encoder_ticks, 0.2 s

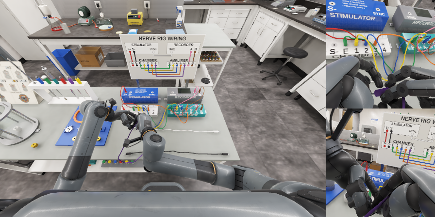R joints 17 20 -73 115 -34 -66 100, 422 138 156, 31 52 -80, 94 -7 33, 0, tips 13 45 123, 24 48 122, 6 64 126, -14 42 56. L joints -4 22 -4 126 54 -94 50, 427 147 133, -41 -69 -60, -84 3 54, 14, tips 17 -24 108, 26 -66 109, 6 -43 71, -13 -40 64. Torso joints 714. Base. Head 0 52. Camera 125 0 662, 62 0 -79, 0 -100 0
2240,2276,1222,3356,1663,1302,3181,0,13,45,123,24,48,122,6,64,126,-14,42,56,2002,2298,1998,3482,2664,979,2618,14,17,-24,108,26,-66,109,6,-43,71,-13,-40,64,714,0,0,2048,2048,2639

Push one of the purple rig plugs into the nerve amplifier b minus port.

2240,2275,1222,3356,1663,1303,3181,0,19,64,115,24,45,121,6,49,120,-13,42,56,2003,2299,1999,3482,2665,978,2618,14,18,-24,108,26,-64,109,6,-44,74,-13,-40,65,714,0,0,2048,2048,2639
